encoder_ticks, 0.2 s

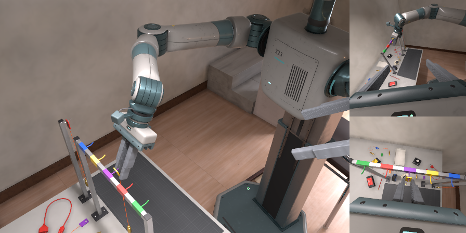R joints 95 14 -88 80 -108 78 -123, 774 10 402, 44 9 -89, 19 -98 0, 19. L joints 56 69 2 130 -63 90 9, 427 296 628, 43 -66 -61, -83 -56 1, 128. Torso joints 859. Base. Camera 916 564 1089, -38 -65 -65, -86 51 0
3129,2206,1044,2961,821,2941,649,19,2684,2829,2069,3527,1337,3067,2149,128,859,0,0,2048

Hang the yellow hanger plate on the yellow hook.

3137,2204,1049,2958,848,2963,642,0,2684,2829,2069,3527,1337,3067,2149,128,859,0,0,2048
